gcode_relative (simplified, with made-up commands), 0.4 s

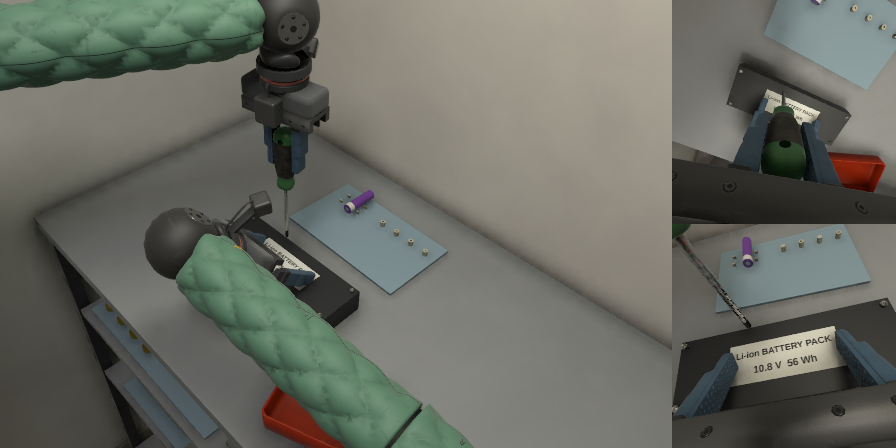R 826 -87 56, 61 -44 -65, -59 -81 0, 100. L 880 -86 204, 0 0 -100, -42 -91 0, 32. Base. Camera 208 -237 698, 74 8 -67, 14 -99 4

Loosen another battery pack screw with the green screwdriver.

T1 G91 G1 X-0.1 Y-0.4 Z0.0
T2 G91 G1 X-33.2 Y-43.7 Z-0.2 A0.1 B0.0 C-50.7 S0.2
